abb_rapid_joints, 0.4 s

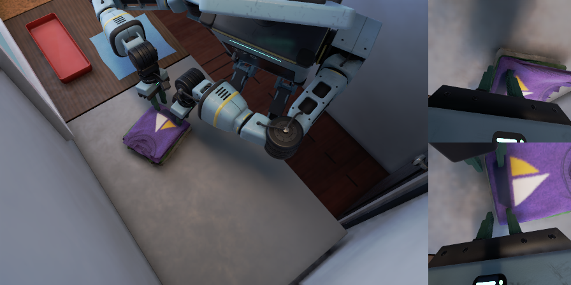R joints 95 74 -71 141 -100 76 -20, 366 -248 840, 13 23 -96, 99 -9 11, 28. L joints 117 -6 -92 97 79 -82 7, 378 -149 840, 8 -15 -99, 99 -10 10, 28. Torso joints 347. Base. Camera 833 185 1827, -39 -18 -90, -47 88 2
T_ROB_R: MoveAbsJ [95.5,74.2,-70.7,140.9,-99.6,76.3,-19.8], vmax, fine, tool0;
T_ROB_R: g_MoveTo 28.0;
T_ROB_L: MoveAbsJ [116.6,-5.9,-91.6,96.9,78.7,-82.1,7.4], vmax, fine, tool0;
T_ROB_L: g_MoveTo 27.8;
Set_torso [346.7];
Set_base [0.0,0.0,0.0];

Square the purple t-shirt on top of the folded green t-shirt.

T_ROB_R: MoveAbsJ [95.3,74.0,-70.7,140.3,-99.5,76.1,-20.3], vmax, fine, tool0;
T_ROB_R: g_MoveTo 22.1;
T_ROB_L: MoveAbsJ [116.4,-5.9,-91.6,96.1,79.0,-82.1,6.6], vmax, fine, tool0;
T_ROB_L: g_MoveTo 22.1;
